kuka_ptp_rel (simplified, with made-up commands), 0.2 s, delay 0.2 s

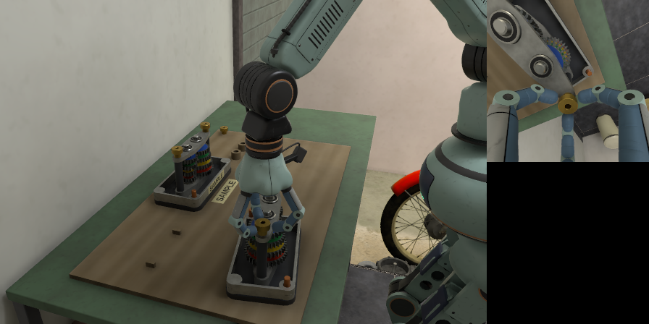R joints -46 41 92 -6 43 -72, 370 399 910, 0 0 -100, -53 85 0, 33, tips 0 -24 133, 21 12 132, -21 12 133. Torso joints 303. Base. Camera 197 990 1353, 30 -84 -45, -94 -33 -1

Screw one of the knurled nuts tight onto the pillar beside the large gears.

PTP_REL {A1 0.05, A2 0.23, A3 -0.44, A4 0.25, A5 0.57, A6 -23.53}
GRIP(32.8)
